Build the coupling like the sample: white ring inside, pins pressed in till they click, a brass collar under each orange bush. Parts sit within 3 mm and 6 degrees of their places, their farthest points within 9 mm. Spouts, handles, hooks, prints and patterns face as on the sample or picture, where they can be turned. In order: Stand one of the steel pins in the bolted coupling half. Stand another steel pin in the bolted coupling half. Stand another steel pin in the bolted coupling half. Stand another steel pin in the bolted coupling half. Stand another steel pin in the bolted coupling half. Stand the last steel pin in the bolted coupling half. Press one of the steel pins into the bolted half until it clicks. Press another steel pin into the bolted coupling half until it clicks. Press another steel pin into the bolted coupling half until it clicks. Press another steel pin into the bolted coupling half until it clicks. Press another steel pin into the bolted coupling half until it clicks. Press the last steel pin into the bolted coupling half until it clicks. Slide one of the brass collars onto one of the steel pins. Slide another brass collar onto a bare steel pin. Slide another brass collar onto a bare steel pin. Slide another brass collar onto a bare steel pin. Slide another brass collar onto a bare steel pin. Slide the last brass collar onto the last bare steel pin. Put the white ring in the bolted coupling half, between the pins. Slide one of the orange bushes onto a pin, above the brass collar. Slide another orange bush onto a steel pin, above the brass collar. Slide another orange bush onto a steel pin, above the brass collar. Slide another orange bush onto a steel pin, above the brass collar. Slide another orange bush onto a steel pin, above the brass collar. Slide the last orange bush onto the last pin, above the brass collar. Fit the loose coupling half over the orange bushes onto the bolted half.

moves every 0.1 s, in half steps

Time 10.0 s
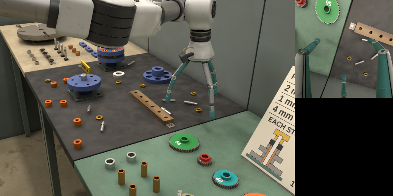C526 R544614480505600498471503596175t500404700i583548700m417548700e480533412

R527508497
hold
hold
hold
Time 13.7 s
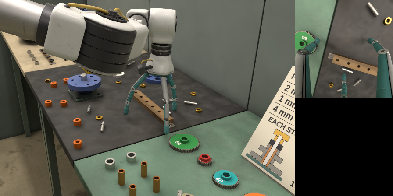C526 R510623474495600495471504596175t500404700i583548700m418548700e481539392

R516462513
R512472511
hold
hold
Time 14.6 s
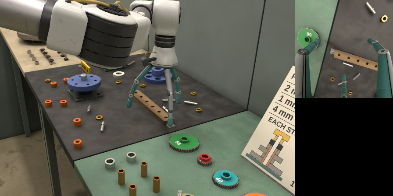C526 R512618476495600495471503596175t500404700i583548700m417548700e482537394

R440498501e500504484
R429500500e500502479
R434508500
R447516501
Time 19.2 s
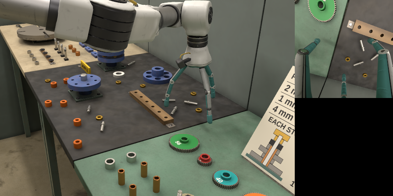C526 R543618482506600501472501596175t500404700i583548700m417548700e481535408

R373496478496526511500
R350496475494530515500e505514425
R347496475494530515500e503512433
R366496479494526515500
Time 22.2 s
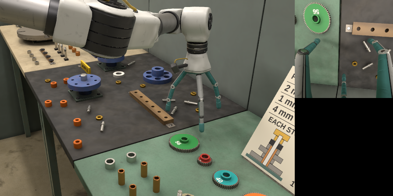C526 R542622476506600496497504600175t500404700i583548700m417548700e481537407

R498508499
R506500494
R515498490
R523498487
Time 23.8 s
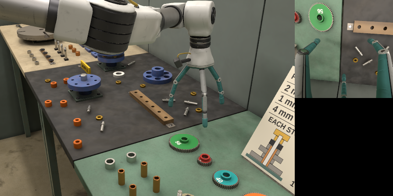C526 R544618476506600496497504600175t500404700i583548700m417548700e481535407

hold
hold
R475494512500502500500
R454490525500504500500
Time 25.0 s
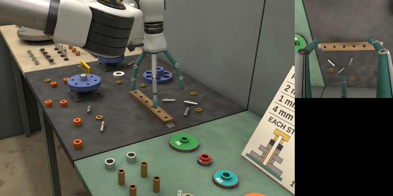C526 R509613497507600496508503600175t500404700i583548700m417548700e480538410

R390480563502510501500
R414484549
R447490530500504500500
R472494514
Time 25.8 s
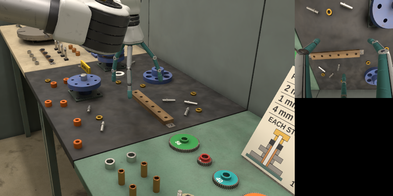C526 R493610506506600497513502599175t500404700i583548700m417548700e478539417

B507501503
B519504507
B534508512
B547511517
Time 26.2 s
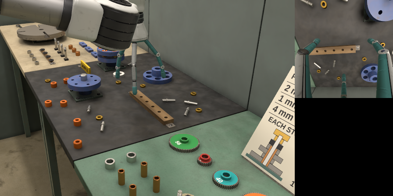C526 R497610516506600497511502599175t500404700i583548700m417548700e482539424

B556513521
B561514523
B563514523
B562513523
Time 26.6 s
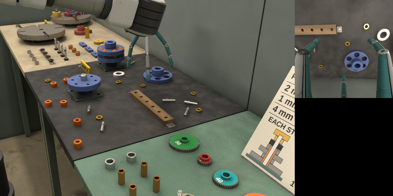C526 R506610542507600497505503600175t500404700i583548700m417548700e498539452

B556511521
B547510518
B535507513
B521504508
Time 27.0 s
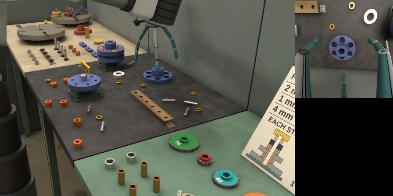C526 R513610567507600497499503600175t500404700i583548700m417548700e510539474

hold
hold
hold
hold
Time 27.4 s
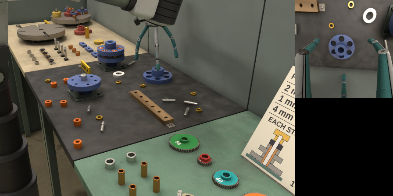C526 R513610566507600498499502600175t500404700i583548700m417548700e511539476

hold
hold
hold
hold
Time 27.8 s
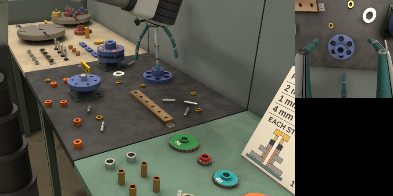C526 R513610567507600498499502600175t500404700i583548700m417548700e511539477

hold
R484502512500510500500
R469508527500520500500
R448518549500536500500
R432526565499548502500
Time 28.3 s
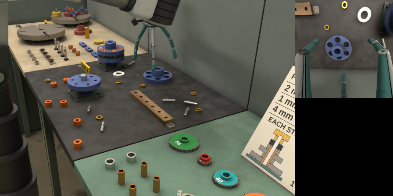C526 R511611569506600497505502600175t500404700i583548700m417548700e508540480

R420530575499558502500
R417530576498560499500
R427526567498552499500
R444518552499540497500
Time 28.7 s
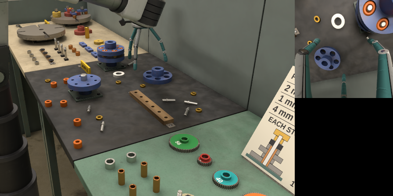C526 R500616580504600494534504594175t500404700i583548700m417548700e498544494

R465510531500524500500
hold
R493500505
hold
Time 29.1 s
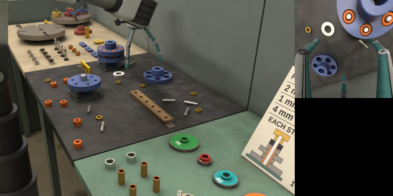C526 R494618585504600493547504588175t500404700i583548700m417548700e494544498

hold
hold
R492510486
R489522474e513512477
R489534474
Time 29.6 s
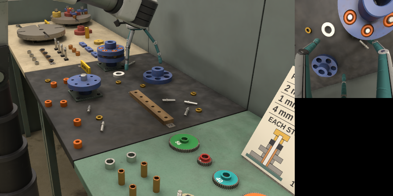C526 R493620584504600494547504588175t500404700i583548700m417548700e495546496

R493534483
R495524493
R497514496
R504504493
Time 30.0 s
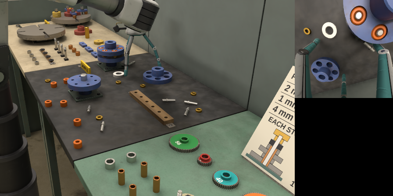C526 R493624582504600494547504588175t500404700i583548700m417548700e495547495

R512500486
R520498481
R522498480
R524496481
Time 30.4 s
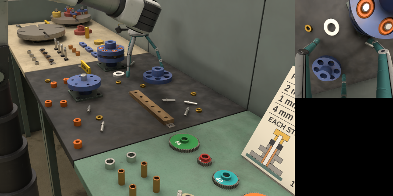C526 R496624580504600494547504588175t500404700i583548700m417548700e497548492

R527498483
R530496487
R531498490
R532496492
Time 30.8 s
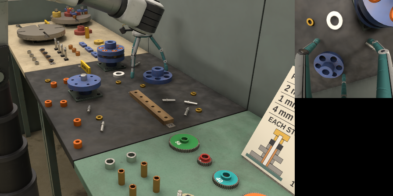C526 R500624578504600494547504588175t500404700i583548700m417548700e499548490

R531494494
R526480498
R522466501
R530460503
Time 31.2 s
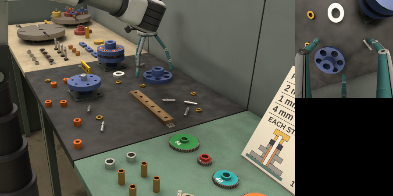C526 R505622577503600494547504588175t500404700i583548700m417548700e500546489

R538464505
R532476504
hold
R504494500
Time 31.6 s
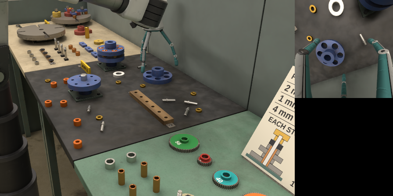C526 R511618577503600494547504588175t500404700i583548700m417548700e501543490

hold
hold
hold
R494498506501504498500t500505500i495497500m505497500
R490496510503508499500t500511500i490494500m509494500
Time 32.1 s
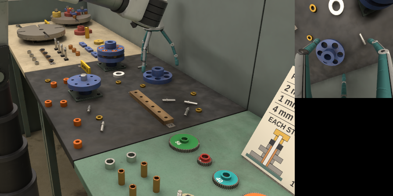C526 R511618578504600494547504588175t500405700i582547700m419547700e501543490

R487496516503514499500t500512500i490494500m509495500
R485496519502516501500t500511500i490495500m509495500
R483498523502520501500t500511500i490495500m509495500
R481498526503520499500t500511500i490495500m509495500e485496524
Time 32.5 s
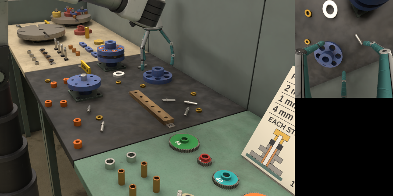C526 R509618580503600495554503584143t500422700i567539700m432539700e499543492

R480498528504522500500t500511500i491494500m509495500
R482500529504524500500t500511500i491494500m509495500
R482500529504524500500t500511500i490494500m509495500
R478500531504524500500t500511500i490494500m509495500
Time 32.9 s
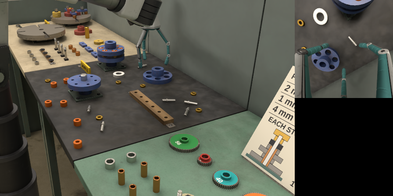C526 R507618584502600496563502578118t500435700i556532700m442534700e497543496

R479502530503524499500t500511500i490494500m509495500
R479502530504524502500t500511500i490494500m509495500
R480502528504524502500t500512500i490494500m509494500
R480504528504524502500t500512493i490494493m510494500
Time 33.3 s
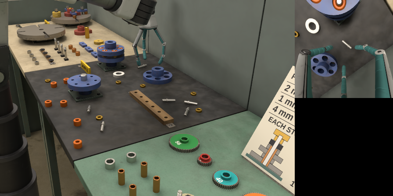C526 R504619589501600498573501569089t500450700i543525700m454527700e493544500

R481504526503522499500t500512481i489494482m510494493
R482504524503520499500t500512470i490494472m511494482
R484504521502516501500t500511477i491495476m510494471
R488504518502514501500t500511488i492495487m509495476
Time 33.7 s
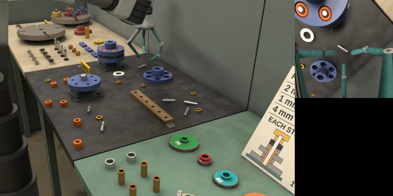C526 R501620594500600499581500559048t500470670i526515671m472516680e489544503

R492502511502510501500t500510498i492495496m508495487
Rt500505500i495497500m509495497
Rt500505500i496498500m505497499
Ri496498500m505498500
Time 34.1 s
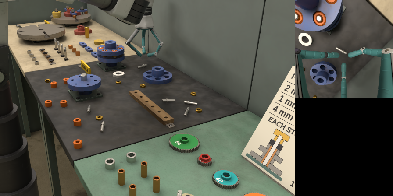C526 R500620596500600500584500555028t500480667i518510668m482510668e488544504

Rt500504498i495498498m504498498
Rt500512493i485492492m515491492
R491508495t500503499i497498499m503498499
R480526487t500496503i504502503m497502503
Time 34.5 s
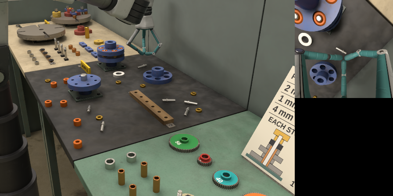C526 R500620596500600500584500555005t500490663i507504663m492504663e488544504

R469544478500498500500
R463558473
R465562476500496500500e500534479
R474560481
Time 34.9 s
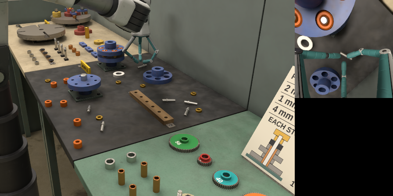C526 R496627593500600500583500556021t500483667i514508667m486509667e489550500

R485546490
R493528496
hold
hold
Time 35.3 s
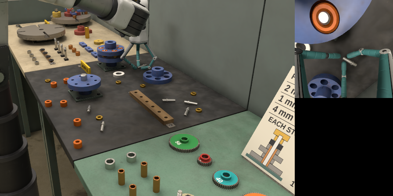C526 R494634591500600500582500557021t500483667i514508667m485509667e488552500

hold
Rt500502501i498499500m502499500
Rt500504501i496498500m504497500
hold
R498502499t500504501i496498500m504497500
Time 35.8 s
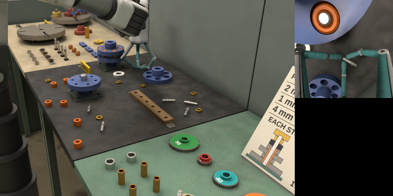C526 R494634591500600500582500557013t500487667i511507667m489506667e488552500

Rt500504501i496498500m504498500
Rt500499501i500499500m501500500
Rt500500499i497498498m503499498
Rt500502498i494497496m506497496
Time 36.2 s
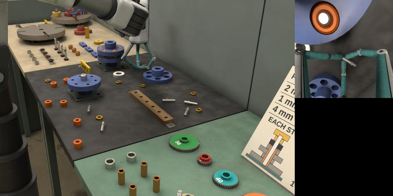C526 R494635591500600500582500557009t500489666i510505667m490505667e488552500

Rt500504497i493497496m507497496
Rt500504498
hold
hold
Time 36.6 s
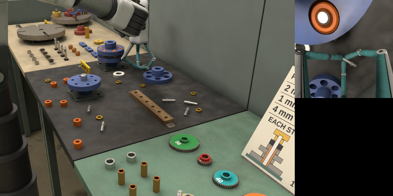C526 R494635591500600500582500557007t500491665i509505666m491504666e488552500

R498482499
R498464499
R497438501
R497422501t500502499
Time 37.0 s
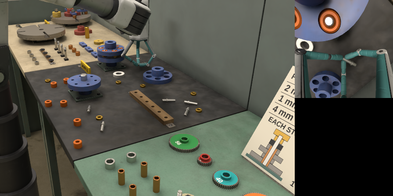C526 R494630591500600500582500557007t500491665i509505666m491504666e489551499

R497422501
R496434498
R496458498
hold
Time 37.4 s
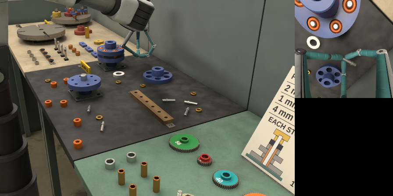C526 R494620591500600500582500557007t500491665i509505666m491504666e492548499

hold
hold
hold
B498503496
Ri493498497 B491512486
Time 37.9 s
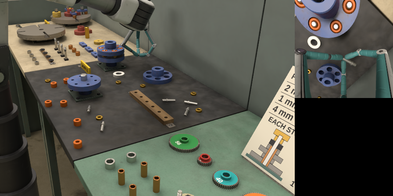C526 R494620591500600500582500557007t500491665i509505666m491504666e492547499

R496496500 B483525471
B475537457
B469546447
B466551442
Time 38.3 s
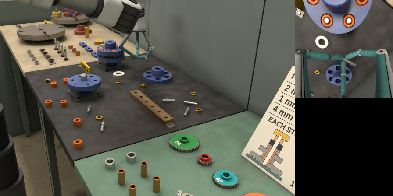C526 R492620581500600500588500547007t500491665i509505666m491504666e478547491

B466551442
B470546446
B475537455
B482525469
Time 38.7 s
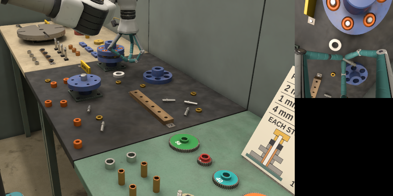C526 R484619571500600499594500533007t500491665i509505666m491504666e458547482

B491511485
hold
hold
hold
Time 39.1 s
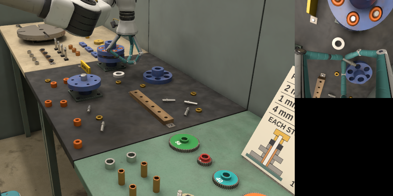C526 R484620567500600500595500530007t500491665i509505666m491504666e455547479

hold
hold
hold
Rt500502500
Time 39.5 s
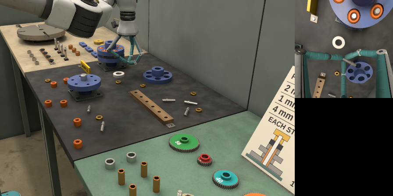C526 R484620567500600500595500531007t500491665i509505666m491504666e455547480

hold
hold
Rt500502499
hold
